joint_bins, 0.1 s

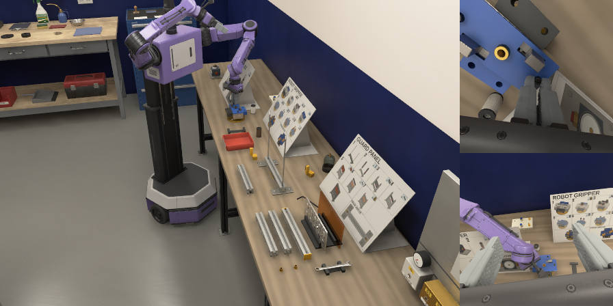R joints 130 39 101 116 86 69 18, 389 49 559, 47 67 -57, 82 -57 0, 94. L joints 103 51 54 127 59 76 -44, 372 171 83, 0 0 -100, -99 15 0, 8. Torso joints 815. Base. Camera 1741 -1558 1138, -53 65 -54, 78 63 -2

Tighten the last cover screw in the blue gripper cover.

128 128 128 128 128 128 128 255 132 123 124 126 133 123 85 1 128 128 128 128
